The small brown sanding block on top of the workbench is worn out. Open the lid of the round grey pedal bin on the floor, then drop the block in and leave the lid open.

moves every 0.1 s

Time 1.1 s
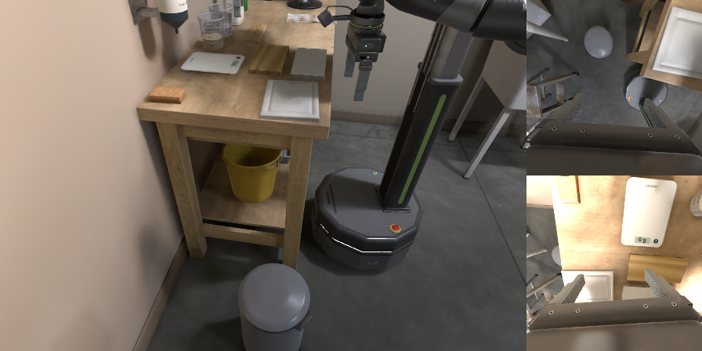C541 R479572531500600500501500600110e543542558 L551586431500600500501500600110e617538400

R502499501 L501499501500500500460
R503501504499500501500 L501500499499501501460
R505503508497500502500 L501502496498502501460
R510508517493499503500 L501505492495504502500
R515513527489499505500 L499509486492507504500
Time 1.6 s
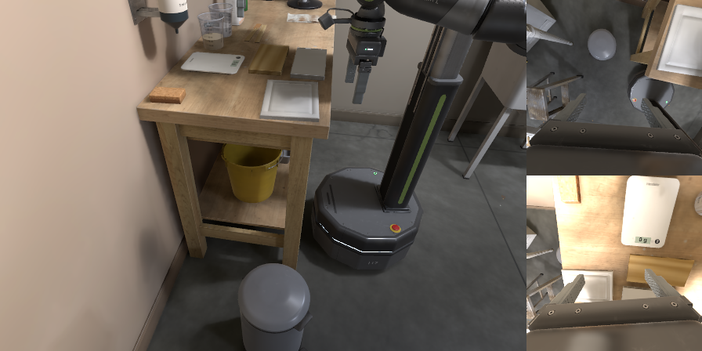C541 R481573534497600495501505600110e547548560 L551588429498600497505503600100e618539400

R522517534488499506500 L499512482490510506460
R528519537488499507500 L499514479489512507472
R533520535490498507500 L498515476488512507500
R536520533493498506500 L497515476488512507500
R539520531495499504500 L497515476488512507500
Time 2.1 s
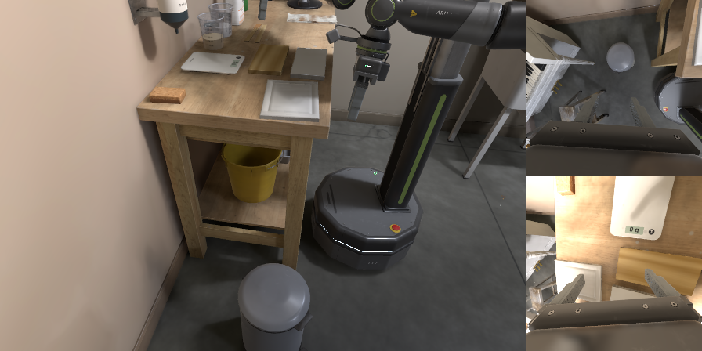C541 R499585555485595474496526596110e568569574 L549597415482596476526528593058e627542404

R542519529496499504500 L497515476488512508500
R544518527497499504500 L497515477488512508500
R546517525498499503500 L497514478488512507500
R547517524 L497514478488512507500
R548516522500500501500 L497514478488512507500
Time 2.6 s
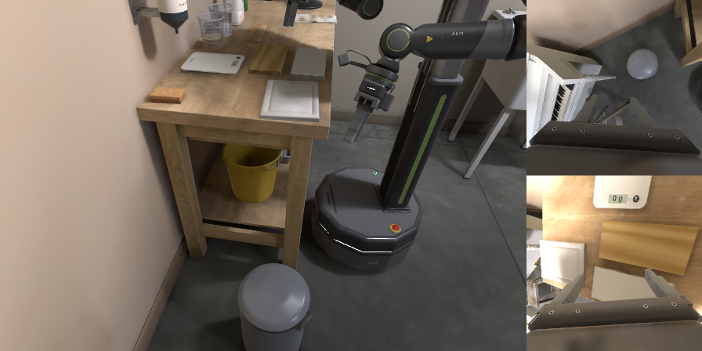C541 R521594568480593470493530595110e596579583 L547605403464586464539549578058e637544409

R550515519 L496514478488512507500
R551514518 L496514478489512508500
R552514517501500498500 L497514478489512508500
R552513516502501497500 L497513478488512508500
R553511515502501497500 L496513478488511507500
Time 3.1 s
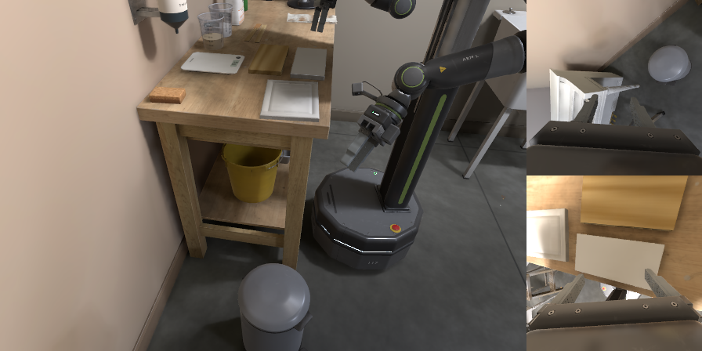C541 R552603578481594472494528596110e627579586 L545614389442569456547572551058e643547413

R554510514502501496500 L496513479488511507500
R555510512502501495500 L497512481489511507500
R555509512502501494500 L498511483490510506500
R556507511503502493500 L499508487492508505500
R556506511503502493500 L499504493495505503500
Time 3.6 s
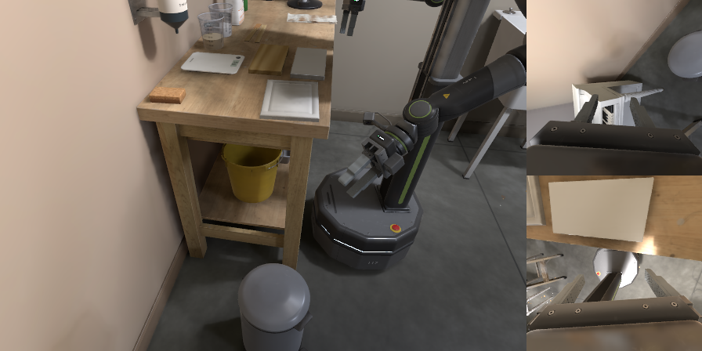C541 R580607584489596476499524597110e656569586 L543620380428555457546584529058e643551417

R553506510503502493500 L499502497498503502500
R548505509503502493500 L500500499499501501500
R537503507502502494500
R524502505501501496500
R512502503
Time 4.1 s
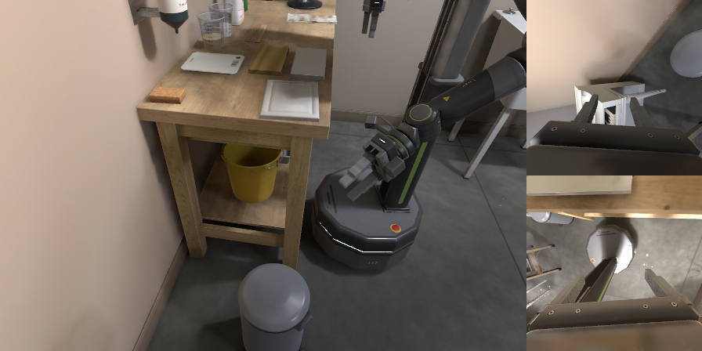C541 R603609587499598480505520598110e674555584 L543621378426553458546585526058e642551417

hold
R500500501
hold
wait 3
R500500502 L500498502
hold
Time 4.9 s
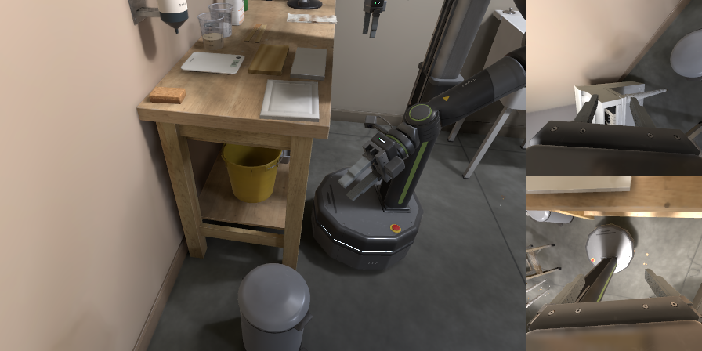C541 R603609588499598480505520598110e675554584 L543621379426553458546585526058e642551417

hold
hold
R500501501 L500501501
R500505501e499505497 L500504501e500505500
R500509501e499510497 L500508501e500509499
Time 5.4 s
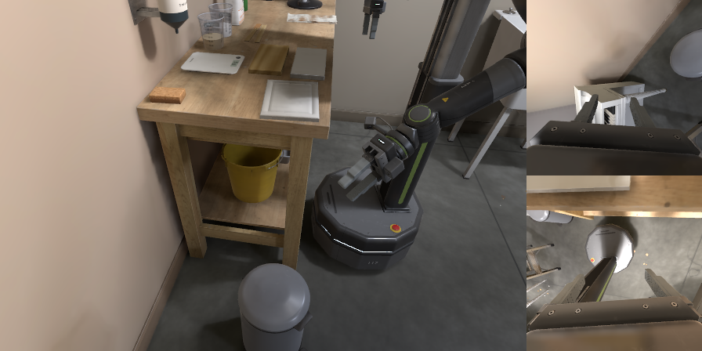C541 R603611588499598480505520598110e675555584 L543622379426553458546585527058e642552417

R500513501e499514498 L500512501e500513499
R500517501e500518498 L500516501e500517500
R500521501e500521498 L500520501e499521500
R500524501e499522498 L500524501e498524502
R500526501e499521498 L500526501e498525503
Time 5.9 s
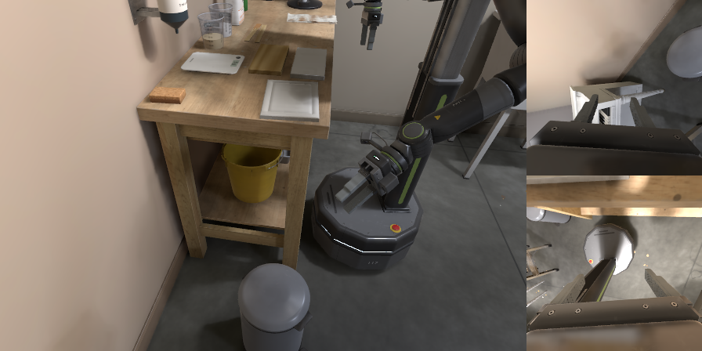C541 R603622588499598480505520598110e675564584 L543634379426553458546585526058e642562418

R500523501e499521498 L500522501e499522501
R500520501e500521499 L500519501e500520499
R500521501e500521499 L500520501e500521500
R501522501e500521498 L500521501e499521500
R500520501e500521499 L500519501e500520499
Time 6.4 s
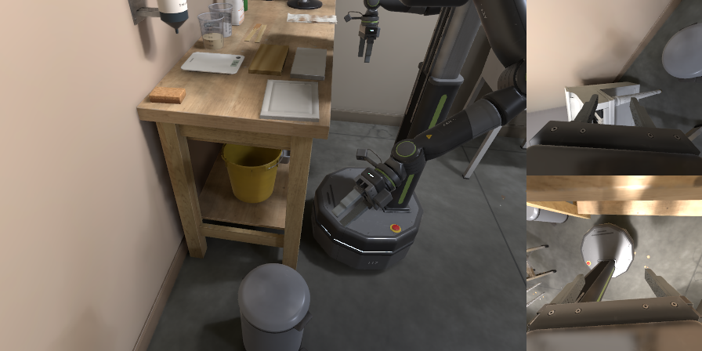C541 R603635588499598480505520598110e675576584 L543646379426553458546585527058e642575418

R500520501e499521499 L500519500e500520499
R500521501e499521499 L500520500e499521500
R500520501e500521499 L500519501e500520500
R500520501e500521499 L500520501e500521500
R500522501e500521499 L500521501e500521500
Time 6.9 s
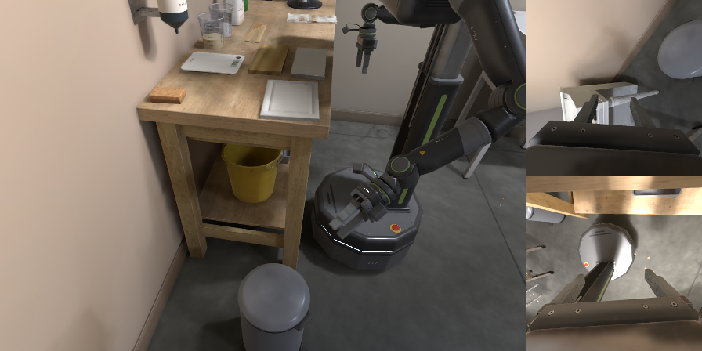C541 R603646588499598480505520598110e675588584 L543657379426553458546585526058e642586418

R500521501e500521499 L500520501e500520500
R500520501e500521499 L500519501e500520500
R500520501e500521499 L500520501e500520500
R500521501e500521498 L500520501e500520500
R500520501e500521499 L500519500e500520499
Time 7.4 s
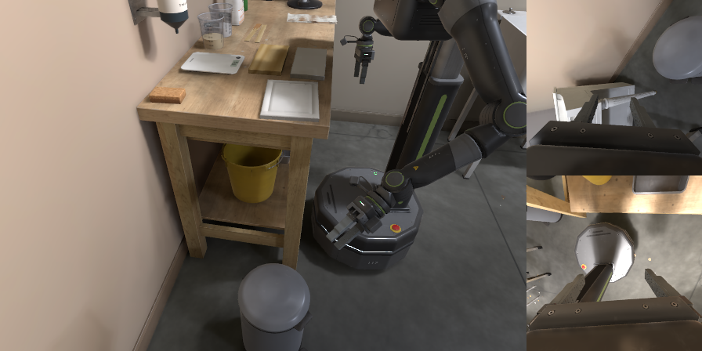C541 R603657588499598480505520598110e675599584 L543668379426553458546585527058e642598418

R500521501e500521499 L500520500e500520499
R500521501e500521499 L500520501e500521500
R500521501e500521498 L500520501e500521500
R500521501e500521498 L500520501e500521500
R500521501e500521498 L500520501e500521500
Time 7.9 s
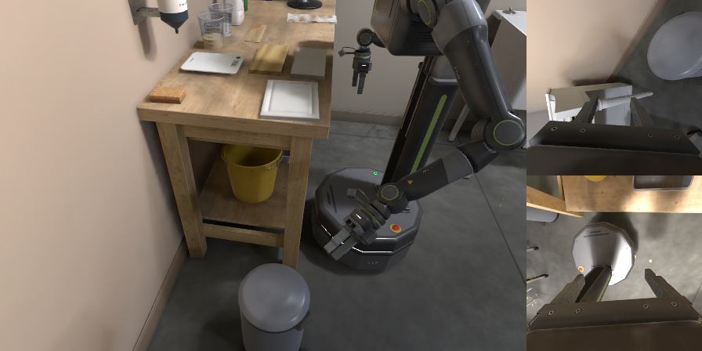C541 R603670588499598480505520598110e675611584 L543681379426553458546585526058e642610418

R500519501e500521499 L500519501e500520499
R500516501e500521500 L500516501e501517498
R500512501e500517500 L501511500e502513497
R500507501e500510499 L501506500e501508498
R501503501 L500502501
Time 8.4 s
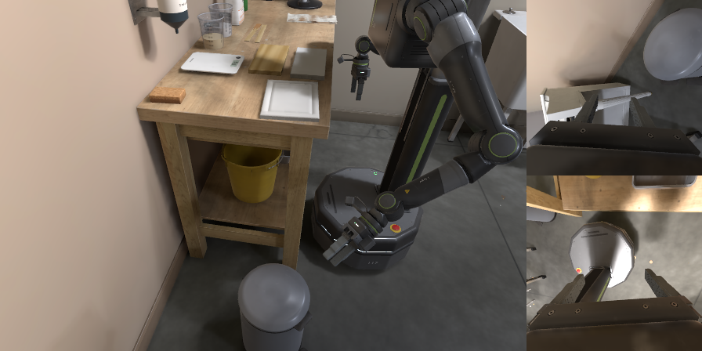C541 R603676588499598480505520598110e675621584 L543687379426553458546585526058e643618417

hold
hold
hold
R499501500
R499503500 L500502501
R500507501e499507498 L500506501e500507500
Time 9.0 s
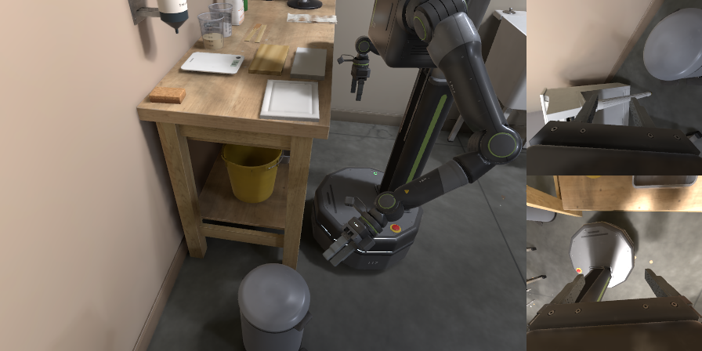C541 R603677588499598480505520598110e675621584 L543688379426553458546585527058e642618417

R500511501e500513499 L500510501e500512499
R500515501e500517499 L500514500e500516499
R500518501e500519499 L500518500e500519500
R500523501e500521499 L500522501e499522501
R500526501e499521498 L500525501e498524503
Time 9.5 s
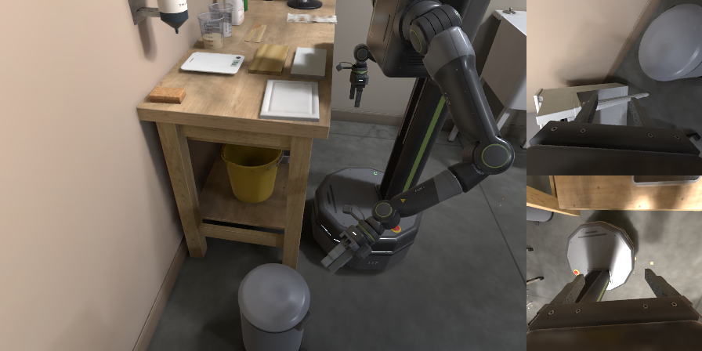C541 R603686588499598480505520598110e675630584 L543697379426553458546585527058e642628417

R500525501e499520498 L500524501e498523502
R500521501e500520498 L500521501e499521501
R500519501e500520498 L500519500e500520500
R500520501e500520498 L500519500e500520500
R500519500e500520499 L500518500e500519499
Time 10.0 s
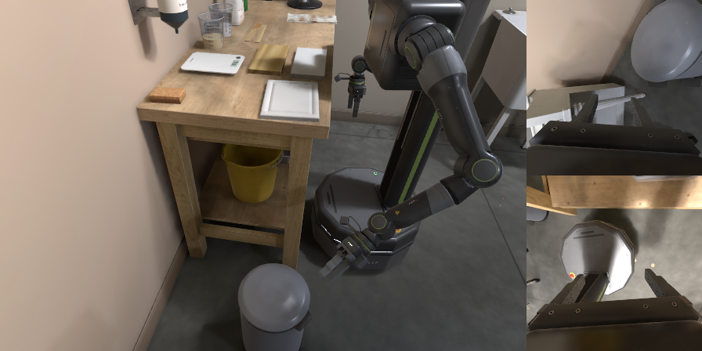C541 R603698588499598480505520598110e675641584 L543710379426553458546585526058e642640418

R500520500e500520499 L500519501e500520499
R500521501e500521499 L500520501e500521500
R501521501e500521499 L500519501e500520500
R500521501e500521499 L500520500e500520500
R500520501e499521499 L500519500e500520500
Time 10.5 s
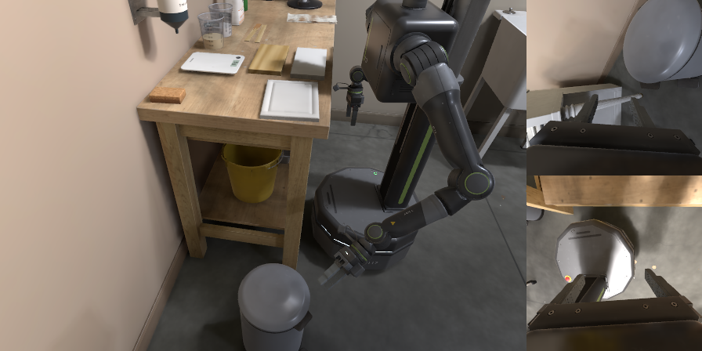C541 R603709588499598480505520598110e675653584 L543720379426553458546585526058e642651418

R500520501e499521499 L500520501e500521500
R500521501e500521499 L500521501e500521500
R500522501e500521499 L500521500e499522500
R500520500e500521499 L500519500e500520499
R500521500e500521498 L500520500e500521500
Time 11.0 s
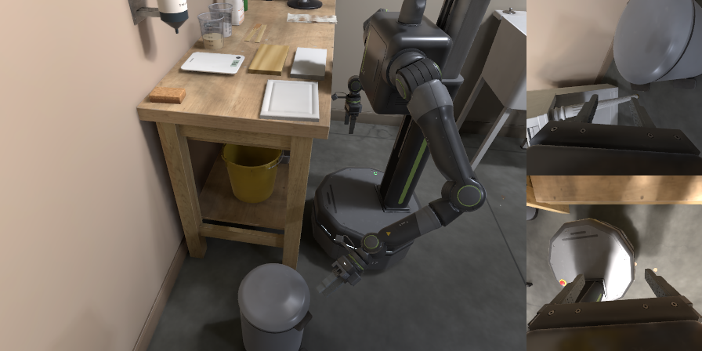C541 R603721588499598480505520598110e675664584 L543732379426553458546585527058e642663418

R500521501e500521499 L500520501e500521500
R500521501e500521499 L500520501e500521500
R500521501e500521499 L500520500e500521500
R500520500e500521499 L500519500e500520500
R500520500e500521499 L500520501e500520500
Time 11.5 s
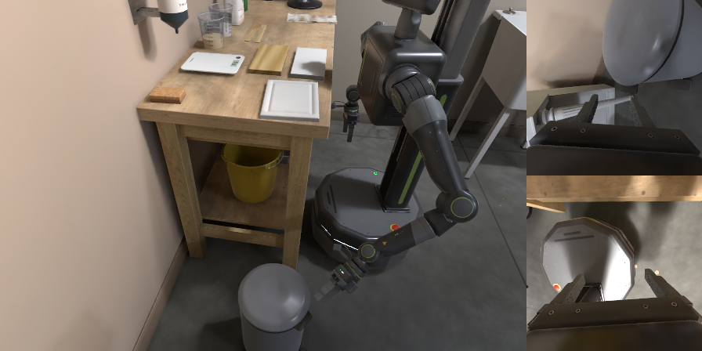C541 R603732588499598480505520598110e675676584 L543743379426553458546585527058e642674418

R500520501e500521499 L501520501e500520500
R500519501e500520499 L500518500e500519499
R500516501e500520499 L500515500e501517498
R500512500e500517500 L500511501e502514497
R500508500e500511500 L500506501e501508498
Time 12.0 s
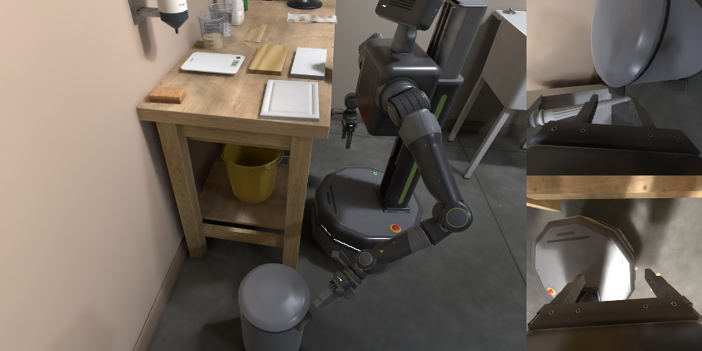C541 R603743588499598480505520598110e675687584 L543754379426553458546585527058e642684417

L500502500
hold
hold
hold
L496503498
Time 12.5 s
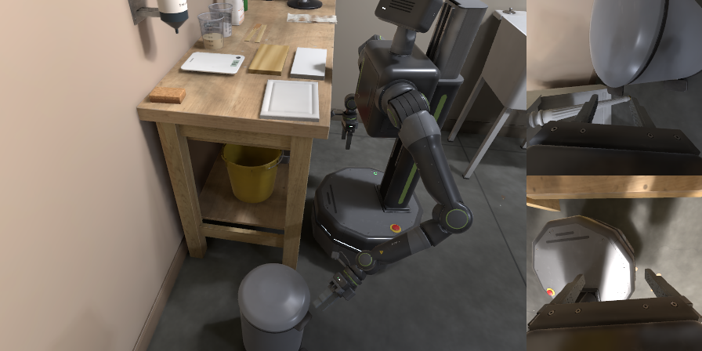C541 R603743588499598480505520598110e675688584 L543754379426553458546585526058e642685417

L490507494
L484511490
L481514487
L483512488500500499500
L487507491
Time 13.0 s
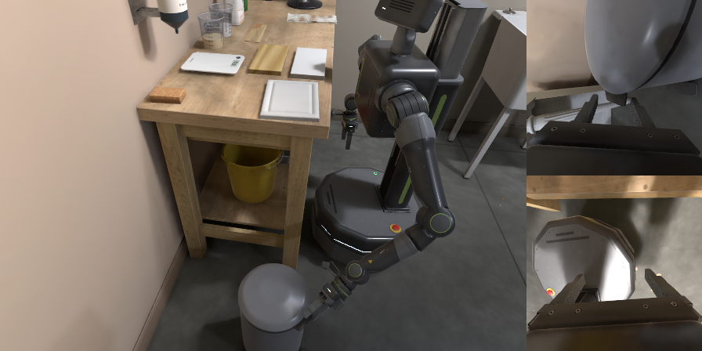C541 R603743588499598480505520598110e675688584 L534761373427553458546585527058e632690418

L493496495
L497485499500501499500
L499477501500502499500
L497471503500503498500
L494462505501504497500
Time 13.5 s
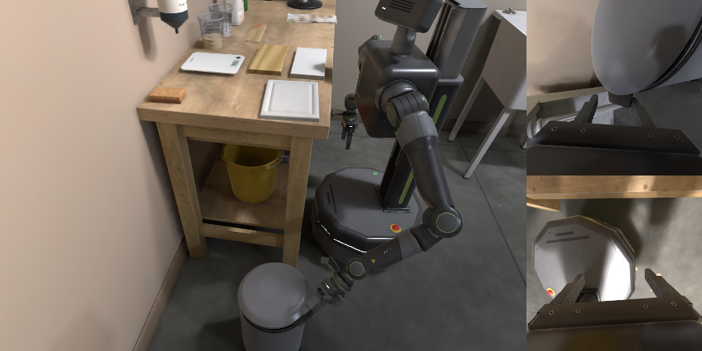C541 R603743588499598480505520598110e675688584 L532750373427556460549583526058e633685413

L491454508501504497500
L487451512501505497500
L483451516501505497500
L480453519502505496500
L478455521502505496500
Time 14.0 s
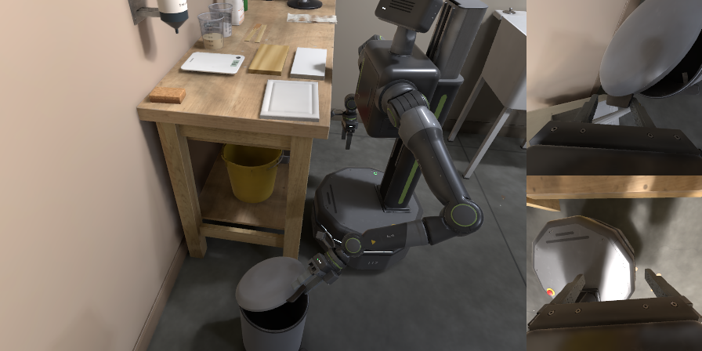C541 R603743588499598480505520598110e675688584 L524725380428562469558578523058e632664398

L474458524501505497500
L472461526501505497500
L469465529501505497500
L468468530501505497500
L466473532502505497500
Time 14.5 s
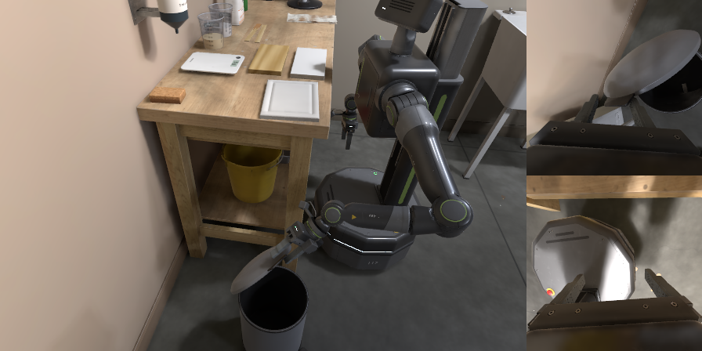C541 R603743588499598480505520598110e675688584 L508706395430568477565573519058e619656392

L464477534502505497500
L463482535502505497500
L464486535501504496500
L466492532501504497500
L470496529501504498500
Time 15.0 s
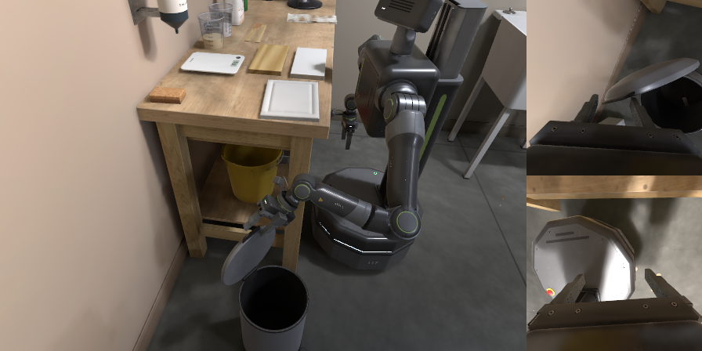C541 R603743588499598480505520598110e675688584 L489698414433573485572568515058e595676402

L479498521501503498500
L488499513
L495499506
R501500501 L499499502500500500500
hold
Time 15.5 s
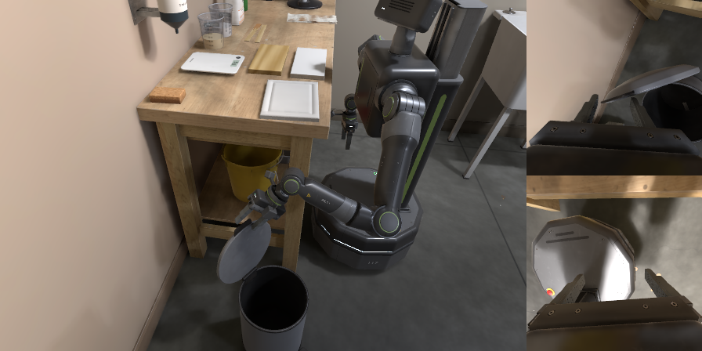C541 R603743588499598480505520598110e675688584 L484698419435575487573567514058e586682409

hold
hold
hold
L501499500
L502499499
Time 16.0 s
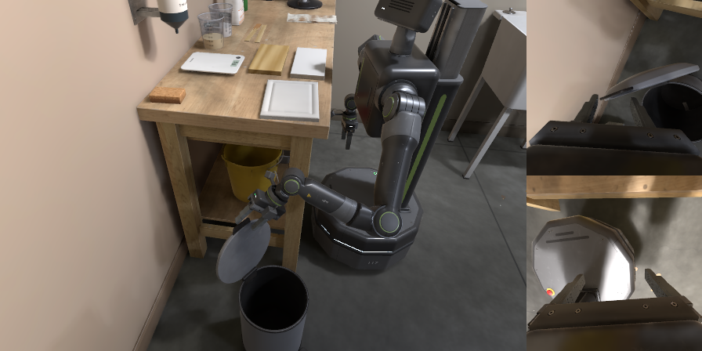C541 R603743588499598480505520598110e675688584 L484698418435575487573567514058e586682409

hold
hold
hold
R500499500 L500497501
R500496500e499496498 L500494501e500496500
R501491500e499491499 L501490501e500491500
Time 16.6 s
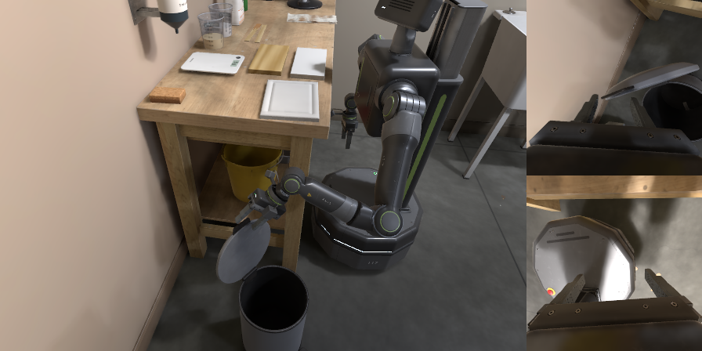C541 R603742588499598480505520598110e675687584 L484697418435574487573567514058e586681409

R501487501e500487499 L501486501e501487500
R501483501e499483499 L501482500e500483500
R500479501e499481500 L500478500e500479500
R500476500e499480500 L500475501e499477499
R501476500e500480500 L501475501e499477498
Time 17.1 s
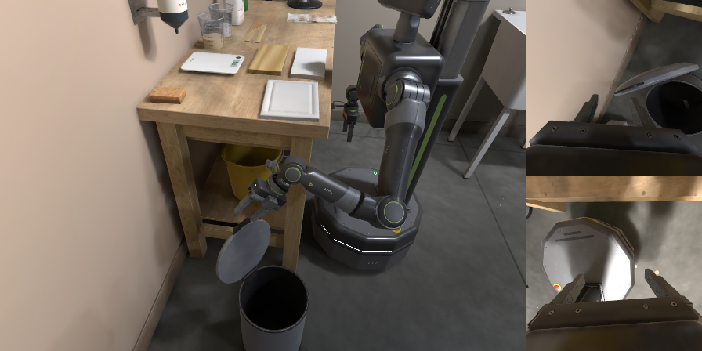C541 R603731588499598480505520598110e675677584 L484685418435574487573567514058e586671408

R501479501e500481500 L501477501e500479499
R501480501e499481500 L501479500e500480500
R500480501e499481499 L500480501e500480500
R500480500e499481499 L500479501e500480500
R500481500e499481499 L501480501e500481500
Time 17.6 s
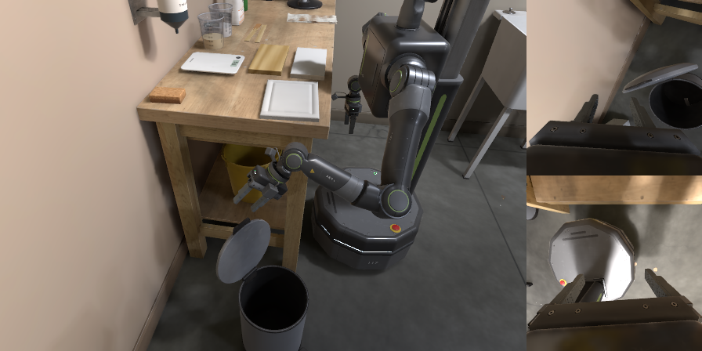C541 R603719588500598480505520598110e675666584 L484674418435574487573567514058e586659408

R501482501e499481499 L501481500e501481500
R501481501e500481499 L501480500e500480500
R501480501e499481499 L501479501e500480500
R500481501e499481499 L501479501e500481500
R500482501e499481499 L501480501e500481501
